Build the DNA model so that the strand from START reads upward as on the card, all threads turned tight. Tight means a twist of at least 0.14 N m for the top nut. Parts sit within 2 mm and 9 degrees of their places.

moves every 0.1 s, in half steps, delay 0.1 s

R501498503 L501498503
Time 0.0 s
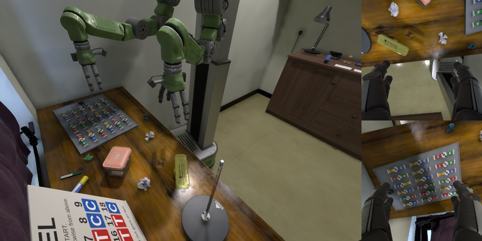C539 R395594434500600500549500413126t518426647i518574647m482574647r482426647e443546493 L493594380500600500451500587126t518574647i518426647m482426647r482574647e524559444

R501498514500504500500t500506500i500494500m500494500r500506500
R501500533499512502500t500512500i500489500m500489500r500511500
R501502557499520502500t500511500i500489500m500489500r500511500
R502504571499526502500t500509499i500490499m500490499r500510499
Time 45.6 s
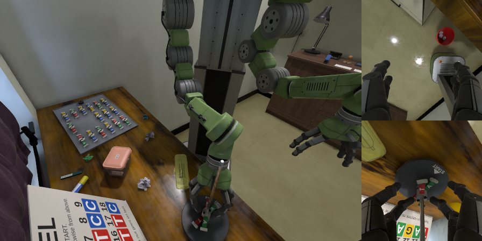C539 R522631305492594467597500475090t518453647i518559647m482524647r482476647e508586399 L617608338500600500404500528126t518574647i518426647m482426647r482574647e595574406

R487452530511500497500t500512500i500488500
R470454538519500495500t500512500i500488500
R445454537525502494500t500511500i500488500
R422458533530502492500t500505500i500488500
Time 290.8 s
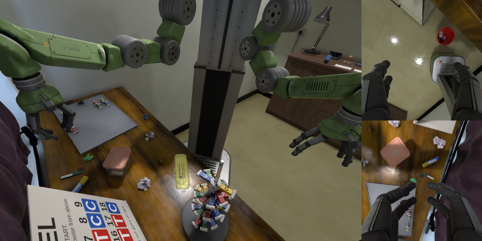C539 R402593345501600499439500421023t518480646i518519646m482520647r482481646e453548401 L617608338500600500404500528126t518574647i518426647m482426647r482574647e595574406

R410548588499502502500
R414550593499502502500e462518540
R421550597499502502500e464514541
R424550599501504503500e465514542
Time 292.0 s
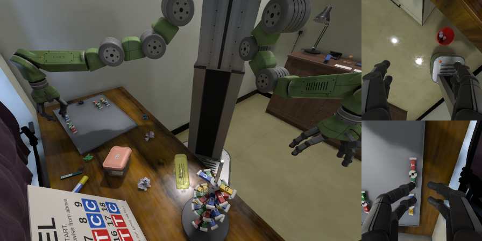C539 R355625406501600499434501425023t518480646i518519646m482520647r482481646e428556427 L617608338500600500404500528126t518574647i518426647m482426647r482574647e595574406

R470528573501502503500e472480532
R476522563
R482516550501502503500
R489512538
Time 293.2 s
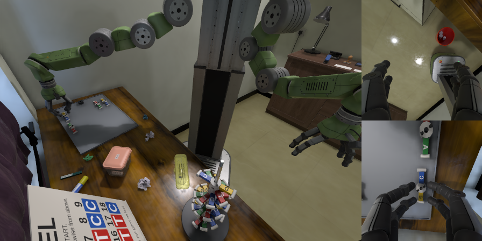C539 R345635427500600500432500426023t518480646i518519646m482520647r482481646e419550436 L617608338500600500404500528126t518574647i518426647m482426647r482574647e595574406

hold
R502500501e502504501
Re502506501
hold
hold
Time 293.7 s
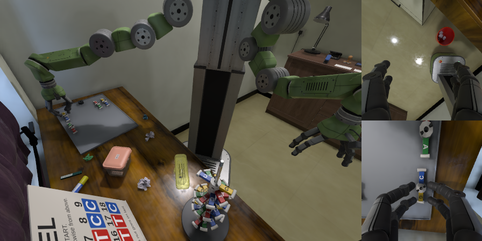C539 R345635427500600500432500426023t518480646i518519646m482520647r482481646e419551436 L617608338500600500404500528126t518574647i518426647m482426647r482574647e595574406

R504498500
hold
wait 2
R503500502e501504498
Re498508499
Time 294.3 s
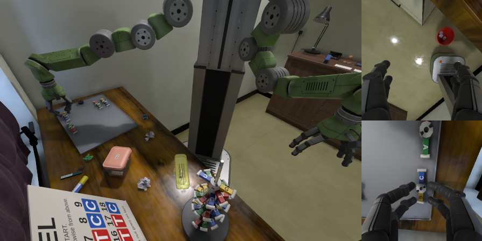C539 R345636426500600500432500426023t518480646i518519646m482520647r482481646e419551436 L617608338500600500404500528126t518574647i518426647m482426647r482574647e595574406

hold
R502496501
hold
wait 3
Re494486499
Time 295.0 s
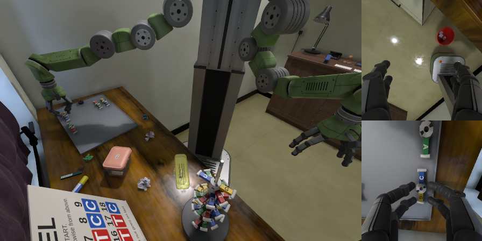C539 R345636427500600500432500426023t518480646i518519646m482520647r482481646e419552436 L617608338500600500404500528126t518574647i518426647m482426647r482574647e595574406

Re491476499
R502498501500502500500
R503502502500508500500
R503508502500512500500
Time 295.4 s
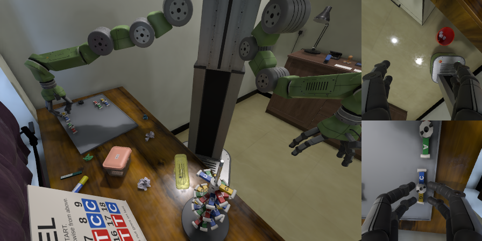C539 R345636427500600500432500426023t518480646i518519646m482520647r482481646e418548436 L617608338500600500404500528126t518574647i518426647m482426647r482574647e595574406

R503518502
R503524502e489490498
R506522501499500502500e501500498
R506512501e509516501
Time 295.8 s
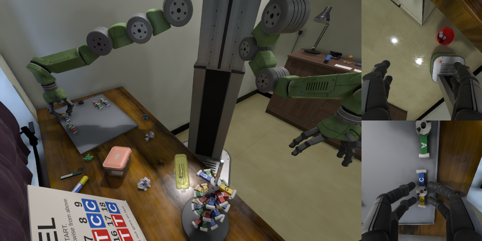C539 R345640427500600500428500430023t518480646i518519646m482520647r482481646e416548436 L617608338500600500404500528126t518574647i518426647m482426647r482574647e595574406

R504504500e509514501
Re504508500
hold
hold
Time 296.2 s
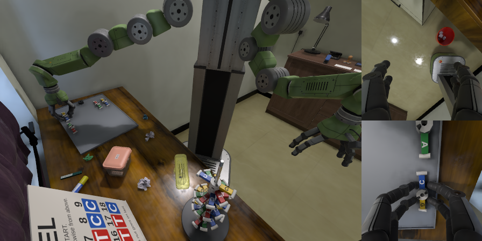C539 R346642427500600500428500430023t518480646i518519646m482519646r482481646e417551436 L617608338500600500404500528126t518574647i518426647m482426647r482574647e595574406

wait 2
Rt500504500i500495500m500495500r500504500
hold
Ri500495500m500495500r500505500
Rt500504500i500495500m500495500r500505500
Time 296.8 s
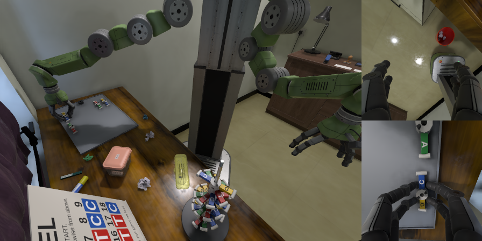C539 R346642427500600500428500430017t518483646i518516647m482516647r482483646e417551436 L617608338500600500404500528126t518574647i518426647m482426647r482574647e595574406

Ri500495500m500495500r500505500
Rt500504500i500495500m500495500r500505500
Rt500499500i500499499m500499499r500501499
R503498502t500509496i500486493m500486493r500514493
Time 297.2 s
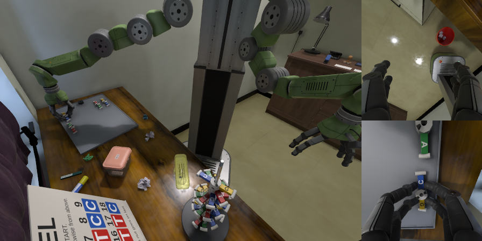C539 R346642427500600500428499430010t518486646i518512647m482512647r482487647e417551436 L617608338500600500404500528126t518574647i518426647m482426647r482574647e595574406

Rt500518491i500473485m500473485r500527485
R508492502502500501500t500525487i500466479m500465479r500535479e510516499
R512488503m500467480
R513486501500500500500i500468480
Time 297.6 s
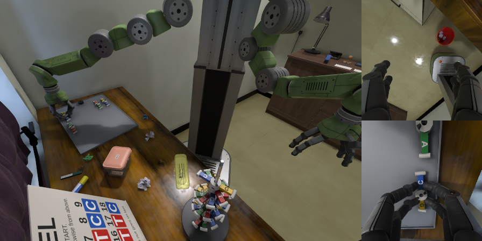C539 R346642427500600500428500430006t518488646i518510645m482510645r482489646e418552436 L617608338500600500404500528126t518574647i518426647m482426647r482574647e595573406

R511484502t500523488
R506472501r500533480
R514466497
R522462487500498500500
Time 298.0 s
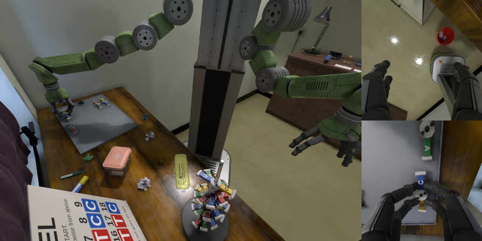C539 R348638427500600500428500430005t518488646i518510645m482510645r482489645e422558436 L617608338500600500404500528126t518574647i518426647m482426647r482574647e595573406

R532460475500496500500
R539458465502496501500
R547456456502496501500
R552454447501494498500
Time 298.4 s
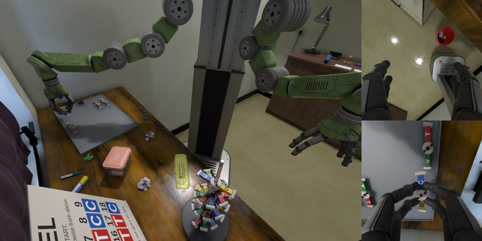C539 R353630422499600501430499429005t518488646i518510645m482510645r482489645e430564435 L617608338500600500404500528126t518574647i518426647m482426647r482574647e595573406

R557454441501492498500
R563452433503490499500
R570452426503490499500
R574452423502490501500
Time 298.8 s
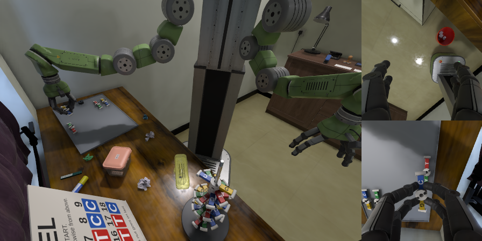C539 R363622412498600501433499426005t518488646i518510645m482510645r482489645e440568430 L617608338500600500404500528126t518574647i518426647m482426647r482574647e595573406

R577452418502490501500
R582450414503490499500
R584450410501488498500
R585450409501486498500
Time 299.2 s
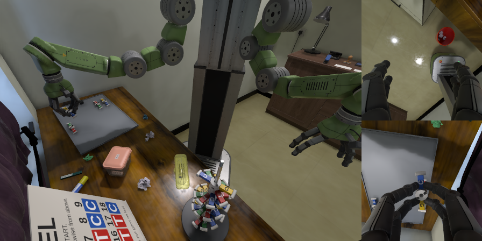C539 R379611395496600503439499421005t518488645i518510645m482510645r482489645e451568424 L617608338500600500404500528126t518574647i518426647m482426647r482574647e595573406

R588450408503486499500
R590452407502486501500
R592454408500486500500
R592454408500486500500
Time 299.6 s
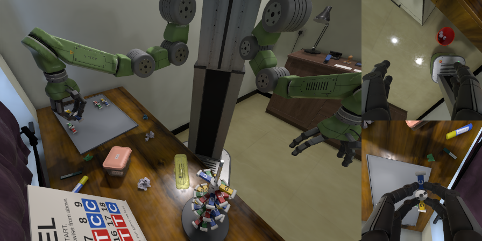C539 R399600373494600503448500415005t518488645i518510645m482510645r482489645e460564417 L617608338500600500404500528126t518574647i518426647m482426647r482574647e595573406

R592454408503486499500
R594456409503486499500
R595456412500486500500
R598456414500486500500
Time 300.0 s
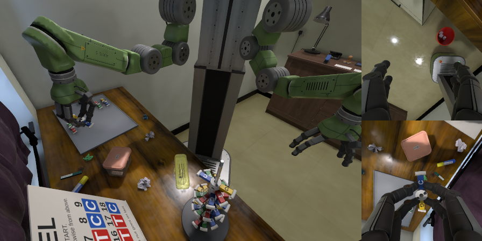C539 R416592356493600504455501411005t518488645i518510645m482510645r482489645e467556408 L617608338500600500404500528126t518574647i518426647m482426647r482574647e594573406

R599456417500484500500
R599458417498484499500
R599458420498486499500
R603460422498486499500
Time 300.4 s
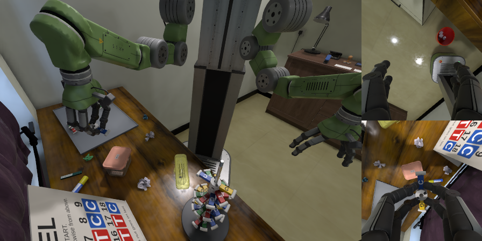C539 R437583338492600504466501406005t518488645i518510645m482510645r482489645e474547399 L617608338500600500404500528126t518574647i518426647m482426647r482574647e594573406

R604460427498486499500
R605462430498486499500
R605464434497486498500t500523487i500468481
R605466442498486496500
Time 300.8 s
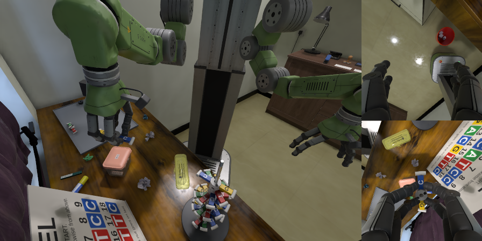C539 R462573319491600503477501403005t518488646i518510645m482510645r482489645e483538388 L617608338500600500404500528126t518574647i518426647m482426647r482574647e594573406

R603466450498486496500
R601468456498486496500
R600472465498488496500
R599476471497488493500
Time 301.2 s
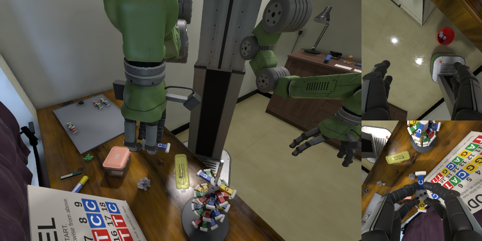C539 R482567309493600502485501401005t518488645i518510645m482510645r482489645e492531379 L617608338500600500404500528126t518574647i518426647m482426647r482574647e594573406

R595484478497488493500
R591492484499490495500
R583500489499490495500
R577506492499492495500
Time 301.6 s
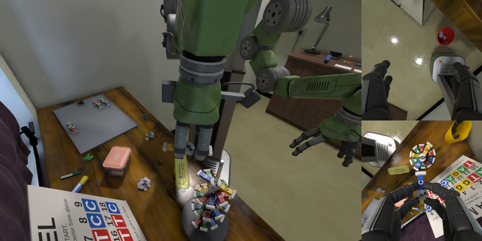C539 R503563302496600501494501400005t518488645i518510645m482510645r482489645e502528374 L617609338500600500404500528126t518574647i518426647m482426647r482574647e594573406

R565510497499494495500
R549510499498494496500
R531510502
R511510504
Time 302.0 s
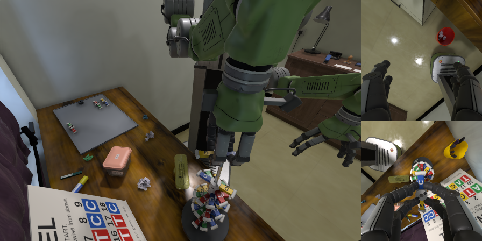C539 R520565300499600501500501400005t518488645i518510645m482510645r482489645e508530371 L618609338500600500404500528126t518574647i518426647m482426647r482574647e594573406

R500506504
hold
hold
hold
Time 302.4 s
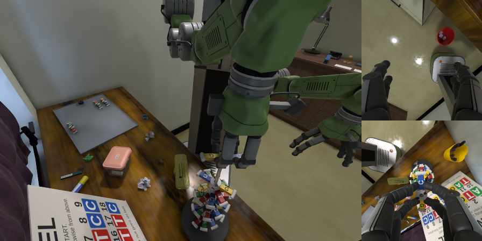C539 R522567300499600500501500400005t518488645i518510646m482510645r482489645e509532371 L617608338500600500404500528126t518574647i518426647m482426647r482574647e594573406

R500500504
R500500504498500499500
R498500503
hold
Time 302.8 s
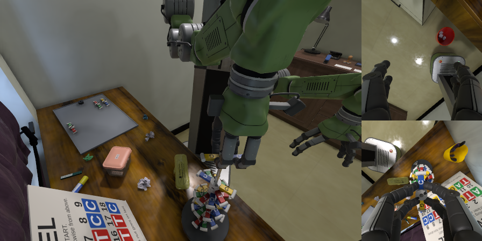C539 R522567300500600500501500400005t518488645i518510646m482510645r482489645e509532372 L618609338500600500404500528126t518574647i518426647m482426647r482574647e594573406

hold
hold
R498496503500502500500
R495494504500504500500
R493494503
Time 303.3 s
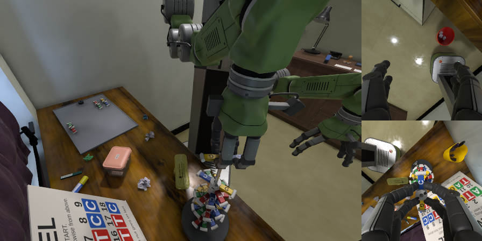C539 R522567300500600500501500400005t518488645i518510646m482510645r482489645e509532372 L617609338500600500404500528126t518574647i518426647m482426647r482574647e594573406

R495496504500502500500
hold
R498498503
hold
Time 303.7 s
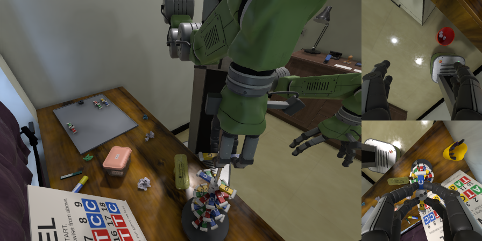C539 R521567300500600500498500400005t518488645i518510646m482510645r482489645e509532372 L617609338500600500404500528126t518574647i518426647m482426647r482574647e594573406

hold
R498500503
R498502503
R498506503
R498510503
R498514503
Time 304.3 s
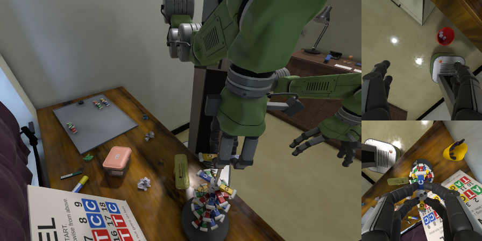C539 R521567300500600500499500400005t518488645i518510646m482510645r482489645e509533371 L617608338500600500404500528126t518574647i518426647m482426647r482574647e594573406

R498516503
hold
R498504503
hold
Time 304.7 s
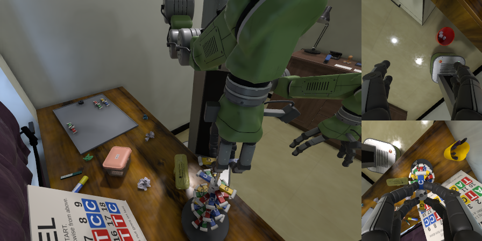C539 R521570300500600500499500400005t518489645i518510646m482510645r482489645e509535371 L618609338500600500404500528126t518574647i518426647m482426647r482574647e594573406

hold
R498506503
R498516503
R498528503e499520502
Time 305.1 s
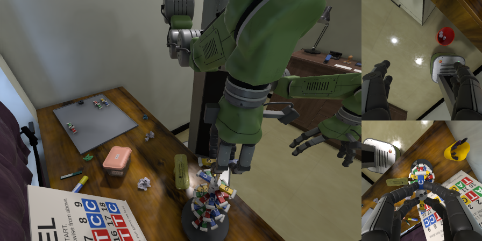C539 R521572300500600500498500400005t518489645i518510646m482510645r482489645e509536371 L617608338500600500404500528126t518574647i518426647m482426647r482574647e594573406

R498540503e499522506
R497562505e498534508
R498582503t500522489i500467480m500467480e498546508
R497584501e499546509
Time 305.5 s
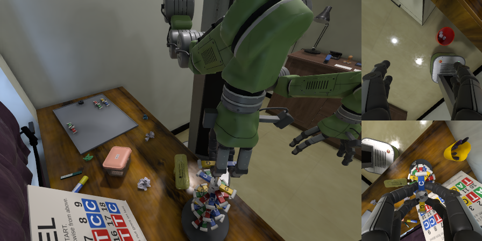C539 R521578301500600500499500400005t518489645i518511646m482511646r482490645e508538372 L618608339500600500404500528126t518574647i518426647m482426647r482574647e595573406

R498540499
R499520506
R498510508
R498504503
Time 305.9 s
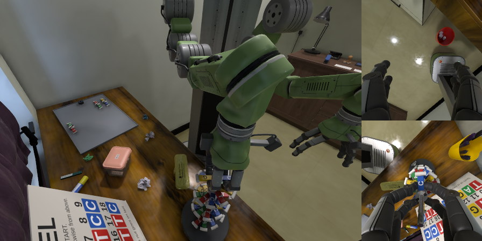C539 R521587301500600500498500400005t518488645i518510646m482510645r482489645e508546374 L617608338500600500404500528126t518574647i518426647m482426647r482574647e594573406

hold
hold
hold
R498502503500506500500
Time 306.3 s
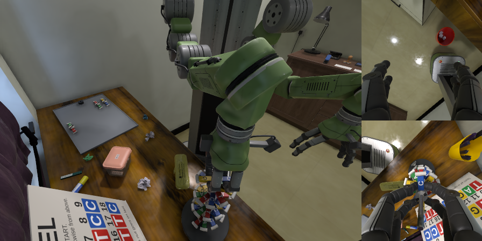C539 R521588300500600500498500400005t518488646i518510646m482510645r482489645e508546374 L617609338500600500404500528126t518574647i518426647m482426647r482574647e594573406

R498504503500510500500
R498504503500512500500
R498504503500512500500t500523487i500468480r500534479
hold
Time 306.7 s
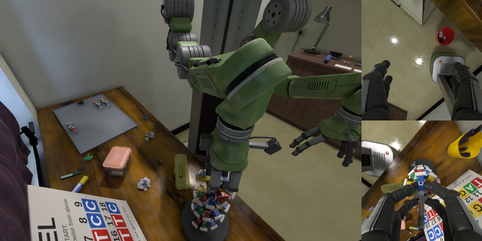C539 R521588300500600500491500400005t518488646i518510646m482510645r482489645e508547374 L617608338500600500404500528126t518574647i518426647m482426647r482574647e594573406

hold
R498504503500494500500
R498504503500488500500
R498504503500486500500
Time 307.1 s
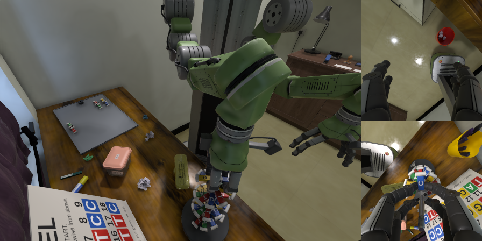C539 R521588300500600500492500400005t518488645i518510646m482510645r482489645e508547374 L617608338500600500404500528126t518574647i518426647m482426647r482574647e594573406

R498504503500486500500
R498504503500486500500
R498504503502486501500
hold
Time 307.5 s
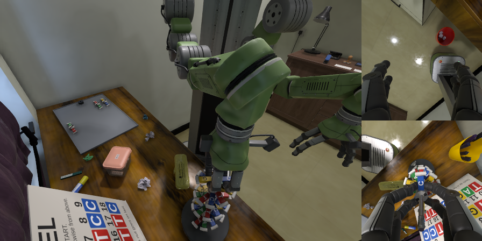C539 R521588300500600499502499400005t518488645i518510646m482510645r482489645e508547374 L617608338500600500404500528126t518574647i518426647m482426647r482574647e594573406

R498504503500496500500
hold
hold
R498504503501506498500
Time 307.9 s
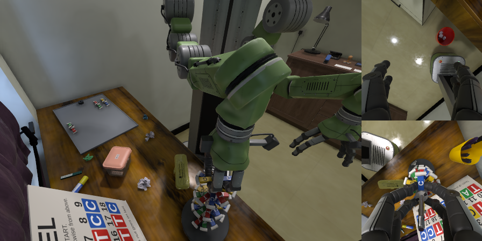C539 R521588300500600499505499400005t518488645i518510646m482510645r482489645e508547374 L617608338500600500404500528126t518574647i518426647m482426647r482574647e594573406

R498504503501512498500
R498504503502516501500
R498504503502516501500
R498504503500516500500
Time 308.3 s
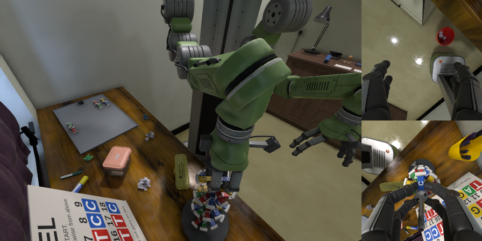C539 R521588300500600500496500400005t518488645i518510646m482510645r482489645e508547374 L617608338500600500404500528126t518574647i518426647m482426647r482574647e594573406

R498502503500516500500
R498502503500516500500
R498504503500516500500
R498504503
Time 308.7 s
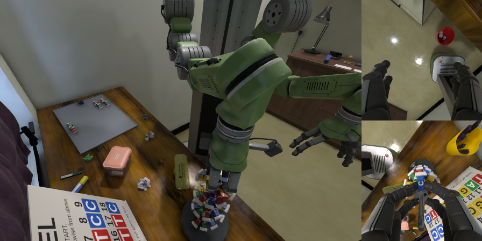C539 R521588300500600500485500401005t518488645i518510646m482510645r482489645e508547374 L617608338500600500404500528126t518574647i518426647m482426647r482574647e594573406

hold
hold
R498504503500494500500
R498504503500486500500
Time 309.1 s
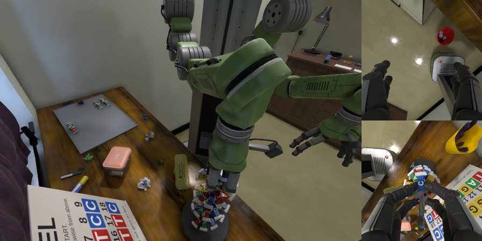C539 R521588300500600500482500402005t518488645i518510646m482510645r482489645e508548373 L617608338500600500404500528126t518574647i518426647m482426647r482574647e594573406

R498504503500484500500
R498504503501482498500
R498504503503482499500
R498504503502482501500
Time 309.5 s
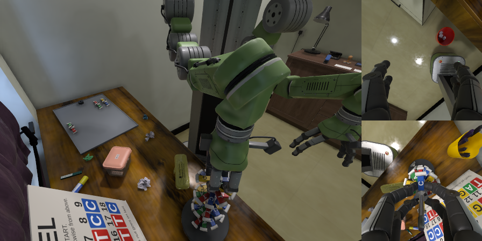C539 R521588300500600500493500400005t518488645i518510646m482510645r482489645e508547374 L618608338500600500404500528126t518574647i518426647m482426647r482574647e594573406

R498504503500482500500
R498504503500482500500i500468481m500468481
R498504503500484500500
R498504503500484500500
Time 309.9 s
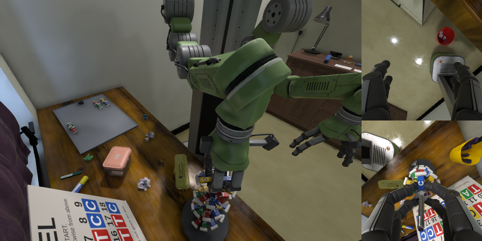C539 R521588300500600500507500400005t518488645i518510646m482510646r482489645e508547374 L617608338500600500404500528126t518574647i518426647m482426647r482574647e594573406

hold
hold
hold
R498502503500506500500
